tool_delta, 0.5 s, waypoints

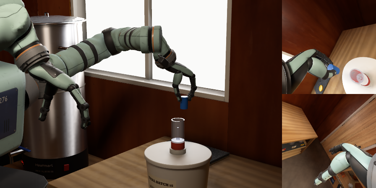R -155 253 835, 0 100 0, 92 0 -40, 81, tips 13 -10 103, 18 89 104, 3 90 105. L 123 326 1280, 1 100 0, -93 1 -38, 16, tips 13 -25 104, 18 -54 105, 4 -54 105. Base. Camera 638, 0 24 97, 100 2 0

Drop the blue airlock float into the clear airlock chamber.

R500500500500500500500 L535538508500500501485t501490497i500507498m500503499 B500500500
